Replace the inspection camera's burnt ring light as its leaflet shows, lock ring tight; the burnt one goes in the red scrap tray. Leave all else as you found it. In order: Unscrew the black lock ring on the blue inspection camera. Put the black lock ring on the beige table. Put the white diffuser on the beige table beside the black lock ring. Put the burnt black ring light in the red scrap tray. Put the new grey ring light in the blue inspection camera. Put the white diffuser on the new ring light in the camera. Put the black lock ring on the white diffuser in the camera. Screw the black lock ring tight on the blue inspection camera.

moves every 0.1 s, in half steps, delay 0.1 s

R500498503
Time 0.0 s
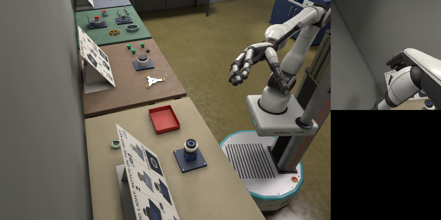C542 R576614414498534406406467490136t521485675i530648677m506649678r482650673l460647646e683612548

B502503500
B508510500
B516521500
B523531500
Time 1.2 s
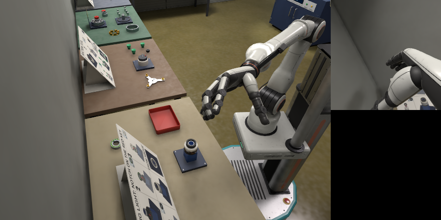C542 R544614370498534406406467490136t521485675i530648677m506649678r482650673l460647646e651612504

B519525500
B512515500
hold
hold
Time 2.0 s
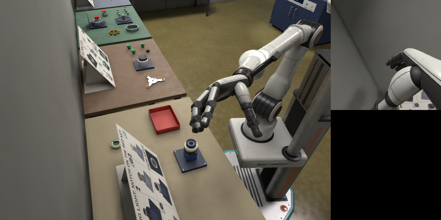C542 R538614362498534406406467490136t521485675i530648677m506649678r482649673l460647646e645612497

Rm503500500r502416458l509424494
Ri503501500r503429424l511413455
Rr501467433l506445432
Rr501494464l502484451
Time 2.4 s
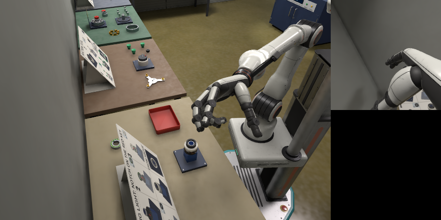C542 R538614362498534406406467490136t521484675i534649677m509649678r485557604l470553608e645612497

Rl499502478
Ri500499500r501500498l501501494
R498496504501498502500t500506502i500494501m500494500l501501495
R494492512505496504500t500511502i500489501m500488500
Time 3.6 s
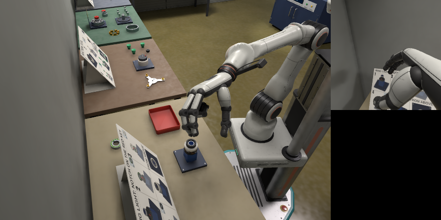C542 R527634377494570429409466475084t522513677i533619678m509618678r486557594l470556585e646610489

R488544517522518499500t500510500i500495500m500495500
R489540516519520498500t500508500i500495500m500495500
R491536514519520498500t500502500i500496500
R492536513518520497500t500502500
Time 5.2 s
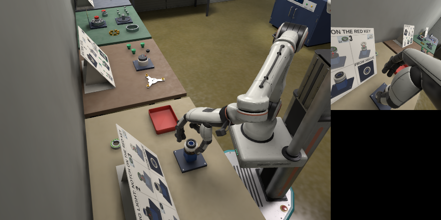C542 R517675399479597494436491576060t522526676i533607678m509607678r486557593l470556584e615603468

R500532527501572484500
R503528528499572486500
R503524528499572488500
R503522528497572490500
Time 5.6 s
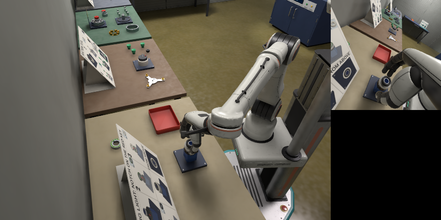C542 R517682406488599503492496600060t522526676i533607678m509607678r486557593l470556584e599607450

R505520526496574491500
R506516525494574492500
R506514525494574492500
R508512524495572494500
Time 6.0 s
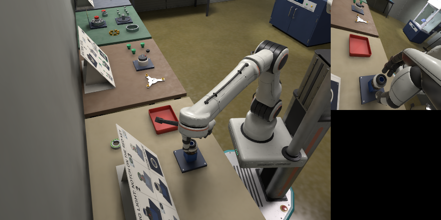C542 R518685411495600504541499591060t522526676i533607678m509607678r486557593l470556584e590610446

R508510524495574496500
R510506523495574496500
R509504518495572496500
R506504515494572499500
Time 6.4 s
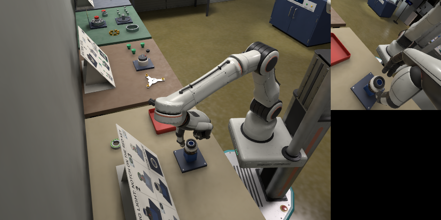C542 R520687416499600502583500556060t522526676i533607678m509607678r486557593l470556584e582613447

R506502511494558499500
R505500506496538498500
R504500502497522500500
hold
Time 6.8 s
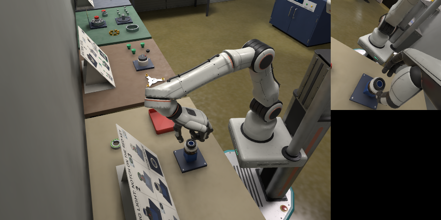C542 R520688418500600501598500520060t522526676i533607678m509607678r486557593l470556584e580612452

hold
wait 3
R502498503
R504496505
hold
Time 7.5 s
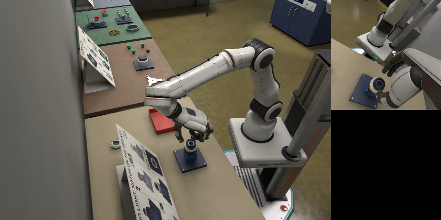C542 R521688418500600500598500519060t522526676i533607678m509607678r486557593l470556584e581612453

R502498503
hold
hold
R504508502
R504518502t500505500i500498500m500498500
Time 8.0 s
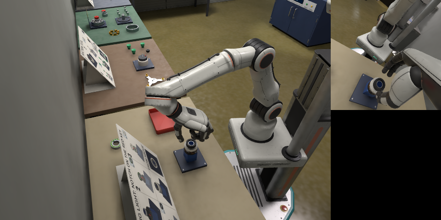C542 R521688418500600500598500519060t522526676i533607678m509607678r486557593l470556584e581612453

R504526502t500502500m500499500
R502528503t500505500i500497500m500498500
R501522502t500499500i500499500m500500501
R501510502m500500501
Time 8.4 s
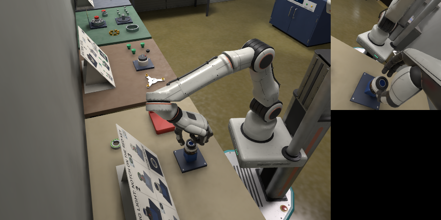C542 R521694418500600500598500519054t522530676i533605678m509605678r486557593l470556584e580612452

Ri500501500m500501500
Rm500500499
R502498503
hold
Rt500502500i500497500m500498500
R501498502500498500500t500508500i500492500m500492500
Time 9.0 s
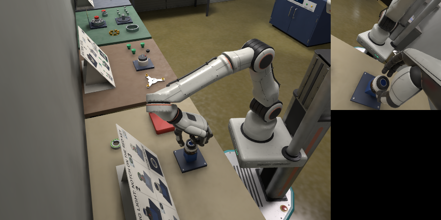C542 R521695418500600500598500519057t522528676i533606678m509606678r486557593l470556584e580612452

Rt500511500i500488500m500489500
R501498502500496500500t500510500i500489500m500489500
R501496504500492500500t500508500i500495500m500496500
R500496503500476500500t500502499i500498499m500499499
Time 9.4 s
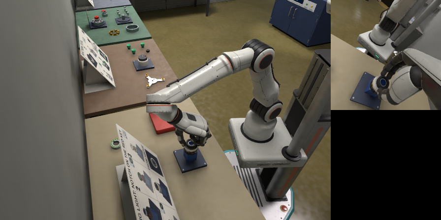C542 R521694418500600500597500522038t522536677i534595679m509596678r486557593l470556584e580612452

R500498503500454500500t501511497i499494498m500495498r500501497l501500497
R502498503500426500500t502520494i498489497m500489496r500500496
R502498503501406502500t502522494i498488497m500488496r500500496l501501496
R501498502501396502500t502523494i499487497m500487496r500500496l501501496
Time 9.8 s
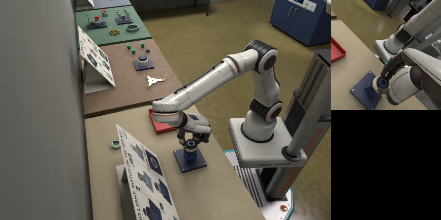C542 R521695418500600499579500561036t521537676i533594678m509596678r486557590l470556582e582612450

R501496502501394502500t502523494i499487497r500500496
R502496503501394502500r500501496l501501497
R501498504501396502500r500501496l500501497
R500498503501396502500
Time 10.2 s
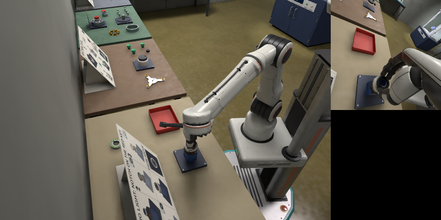C542 R521694418501600499511501599036t521537676i534593678m509595678r486557586l470557577e595607452

R501498502501396502500t503524493i498490497m499489496r500501496l500501497
R501498502500396503500
R501498504498396501500t504525493r499501497l500501497
R501498504498398501500
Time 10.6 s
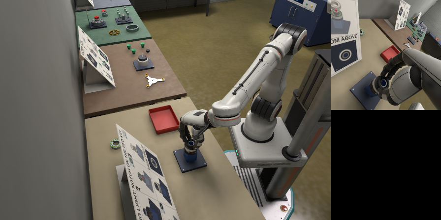C542 R521694418501600500435500576036t521537676i534593678m508594678r486558582l470558574e612603466

R501498504497402502500r499502498
R501498504497414502500
R501500504497424502500
R501500504496434501500
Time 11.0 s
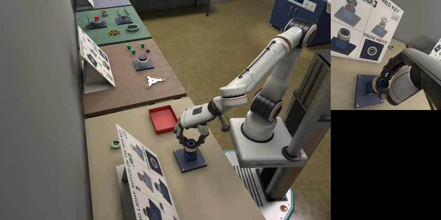C542 R521694418501600502400501507036t523537676i534593678m508594677r485560580l469559572e632605483

R501500504496446501500t501525493r500502499
R501500504496452501500
R501500504496458501500
R500500503497460500500
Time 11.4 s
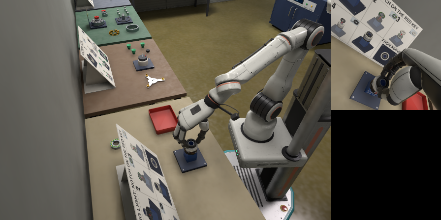C542 R521694418500600501404500472036t523537676i534594678m508594677r486561579l469559572e637606483

R500500503497462500500
R500500503496462498500t500524493i498488497
R500500503496460498500
R500500503496458498500
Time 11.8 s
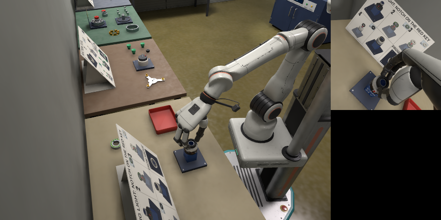C542 R521694418500600501420500440035t523537676i533594678m508594677r486561579l469559572e638606479

R500500503497456500500
R500500503499454498500
R500500503498450497500
R498500501496444495500t499523494
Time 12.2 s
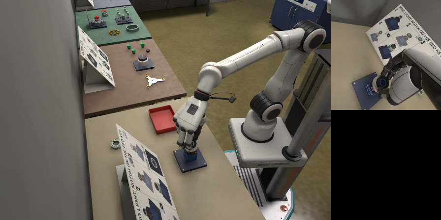C542 R521694418498600501442500418035t523538676i533594678m508594678r486561579l469559572e634605476

R498500501498436497500
R498500501498430497500
R497498502499422496500
R497500502499416496500
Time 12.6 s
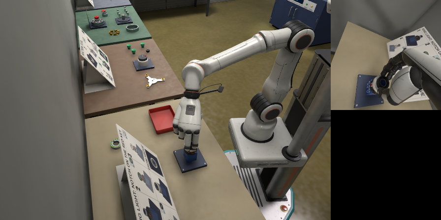C542 R521694418498600501490500401035t521538676i533594678m508595678r486561579l469559572e621603471

R497500502498424494500
R497500502498438494500
R498500501499464496500
R498500501502488496500
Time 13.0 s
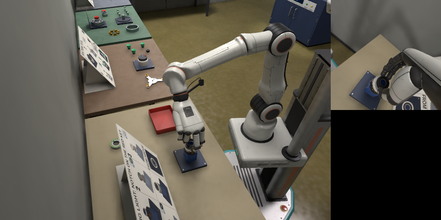C542 R521694418498600499543500410035t521538676i534594678m508595678r486561579l469559572e601604467

hold
hold
Rt500515497i499492498m500492498
Rt500504499i500498499m500498499
R501500502499504498500t500499500i500501500m500501500
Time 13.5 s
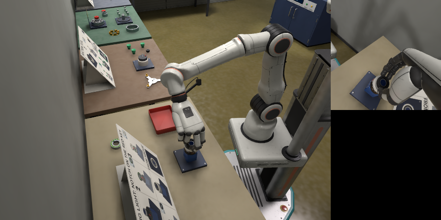C542 R521694418499600500544501410036t521537676i534594678m508595678r486561579l469559572e600604467

R501500502499510498500t500499500i500501500m500501500
R501500502499526498500t500498500i500502500m500502500
R501500502499546498500t500498500i500503500m500502500
R501496502500568500500t500493500i499508500m500507500r500499502l500499502
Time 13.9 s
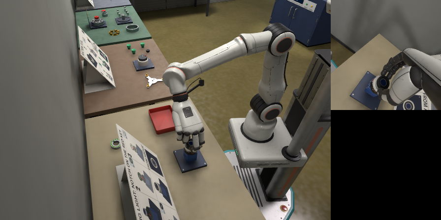C542 R521695418500600500532500405041t521535676i534597678m508597678r486561579l469559572e602604467

R501494502500584500500t500494500i499508500r501495505l501496504
R504496502498584501500i500505500m501505500r500499507l501497507
R503496500497580502500r500499505l501499505
R503496500498572504500r499502506l501500503
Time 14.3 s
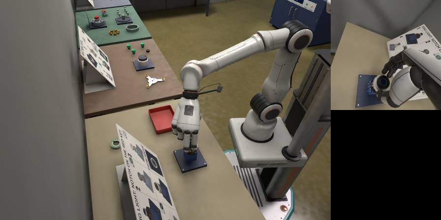C542 R521695419501600501473501404054t521529676i533604678m509604678r486559585l469555578e619603471

R503496500500564503500r499501505l500500502
R501496502500558503500r500500503l500500502
R500496500500552503500r500500503l500500502
R502496499498548501500r500499502l501500502
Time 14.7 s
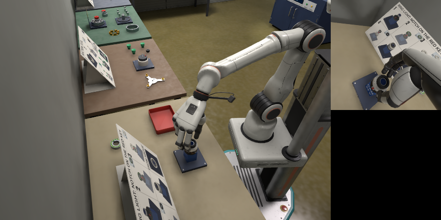C542 R521695419501600501429501429054t521529676i534604678m509604678r486559591l469556581e636605477

R502498499498544501500l501500502
R502498499501544502500r500499501l501500503
R500498500501542502500r500499501
R500498500500540500500r500499501
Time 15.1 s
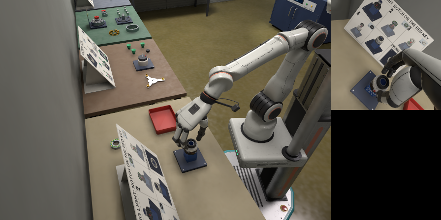C542 R521694418500600500412500452054t521529676i534604678m509604678r486558592l470556584e639606480

R500498500500542500500r500499501
R500498500500546500500
R500498500501548502500
R498498501503554500500
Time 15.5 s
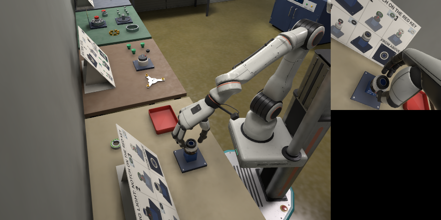C542 R522694418500600499401500483054t521529676i534604678m509604678r486557594l470556585e638607484

R498500501502564499500
R498500501502574499500
R498500501502586499500
R500500500502596499500
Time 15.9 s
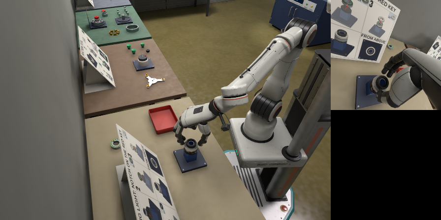C542 R521694419500600499409500541054t521529676i534604678m509604678r486557594l470556585e626604480

R500500500502604499500
R500500500503608498500
R500502500502608496500
R500504500502608496500
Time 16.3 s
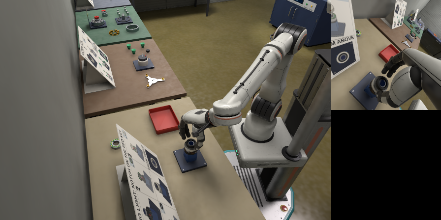C542 R521694418498600499466501594054t521529676i534604678m509604678r486557594l470556585e608604462

R501504502502606496500
R501502502500608497500
R501502502500610497500
R501502502499610496500
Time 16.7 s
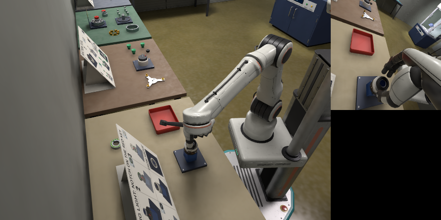C542 R521694418498600500544500590054t521529676i534604678m509604678r486557594l470556585e591609450

R501502502498610497500
R501500502498606497500
R501498502498588497500
R503498500497564500500
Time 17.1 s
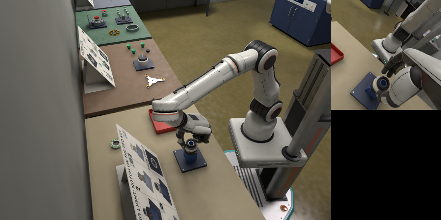C542 R521694419500600501594500535054t521529676i534604678m509604678r486557594l470556585e581612451

R503498500497538500500
hold
hold
hold
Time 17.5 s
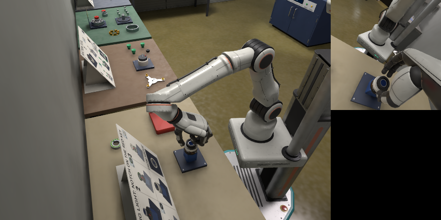C542 R521694418500600500598500519054t521529676i534604678m509604678r486557594l470556585e580612452

Rt500501500i500498500m500498500
R501498502500498500500t500506500i500492500m500493500
R501498502500496500500t500511500i500488500m500488500
R503500500500492500500t500510501i500489500m500489500
R504500502500476500500t500508501i500494500m500495500
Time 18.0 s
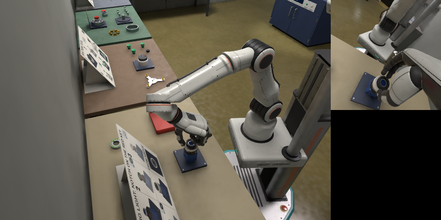C542 R521694418500600500598500520042t521534676i534597678m509598678r486557594l470556585e580612452

R502500503500454500500t500502499i499498499m500498499
R501500502500426500500t501513496i499495498m499495497r500500496l500501497
R501500502500406500500t502521494i498491497m499491496l501500496
R501500502500396500500t502522494i499490497m500490496r500500496l501501496
